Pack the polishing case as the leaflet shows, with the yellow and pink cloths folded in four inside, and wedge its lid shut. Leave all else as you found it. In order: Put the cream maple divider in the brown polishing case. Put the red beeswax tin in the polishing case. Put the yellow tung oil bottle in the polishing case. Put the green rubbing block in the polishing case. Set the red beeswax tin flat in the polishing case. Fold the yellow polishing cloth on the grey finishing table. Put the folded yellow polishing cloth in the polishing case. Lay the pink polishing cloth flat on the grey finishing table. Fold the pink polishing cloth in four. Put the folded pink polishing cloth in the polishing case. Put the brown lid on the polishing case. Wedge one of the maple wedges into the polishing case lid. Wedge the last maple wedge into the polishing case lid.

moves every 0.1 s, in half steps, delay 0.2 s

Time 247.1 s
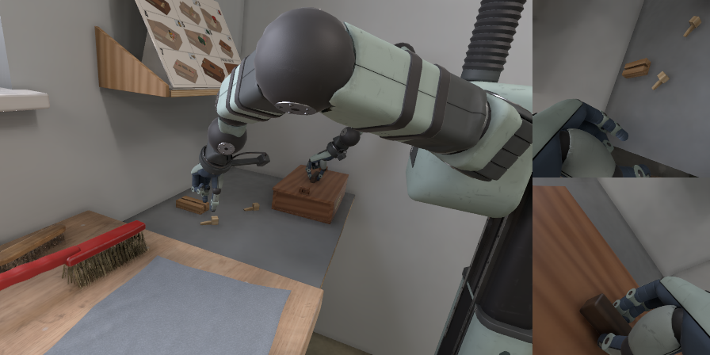C519 R556587525500600506409498541013t512526604i520551606m505552605r491536547e609476516 L475571407500600500554500416020t513483604i513438605m505464562r492466556e509496325

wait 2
R501496499
R501498499t501511497i498493498m500495498
Rt500501500i500499500m500499500
Rt500499500i500501500m500501500
hold
Rt500500499i500501500m500501500
Rt500500499i500501500m500501500
Rt500496500i500505500m500505500
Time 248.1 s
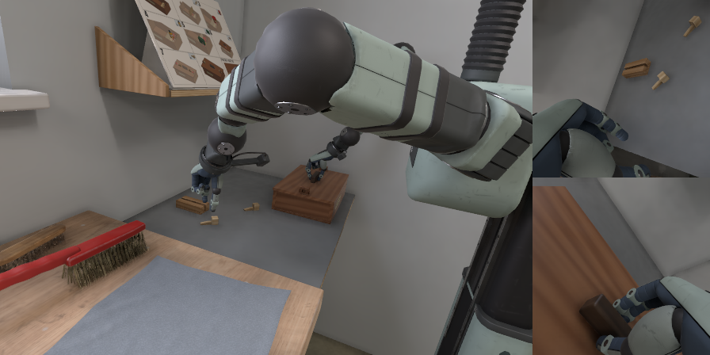C519 R556587525500600505409498540017t512524604i521553606m505554605r491536547e609476516 L475572407500600500554500416020t513483604i513438605m505464562r492466556e509496325

Rt500492500i500510499m500508500r500499504
hold
Rt500496500i499505499r501499504
Rr501499504
Rr500499504
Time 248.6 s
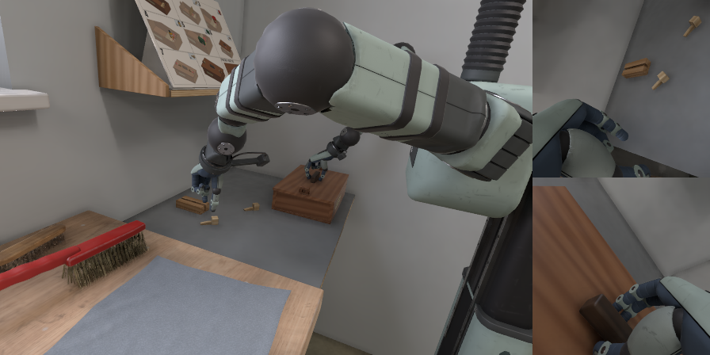C519 R556587525500600505409498540032t512517604i520562605m505561605r491535550e609476516 L475572407500600500554500416020t513483604i513438605m505464562r492466556e509496325

Rr500499504
hold
R500486497
R500460497
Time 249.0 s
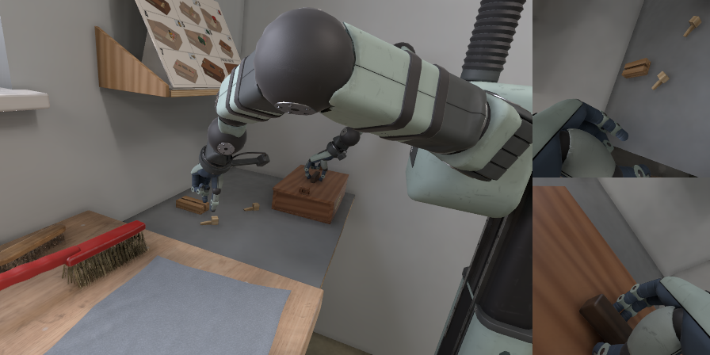C519 R556587525500600505409498540032t512517604i520562605m505562605r491534555e609476516 L475572407500600500554500416020t513483604i513438605m505464562r492466556e509496325

R487440484
R461438460497498500500
R438450440494498500500
R428466430494498500500
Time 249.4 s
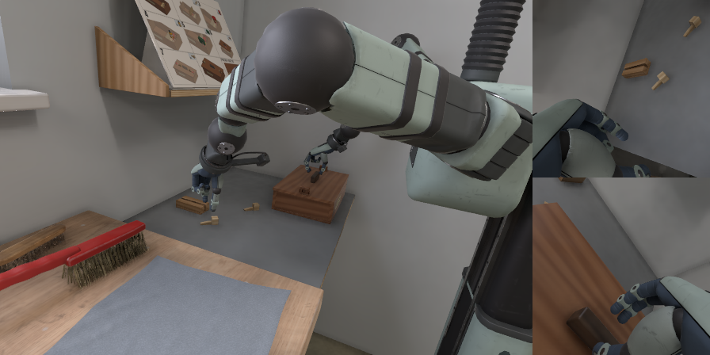C519 R554579523500600505409498540032t512517604i520562605m505562605r492534555e609470512 L475571407500600500554500416020t513483604i513438605m505464562r492466556e509496325

R431480433494498500500
R447486446
R468490464497498500500
R486494483
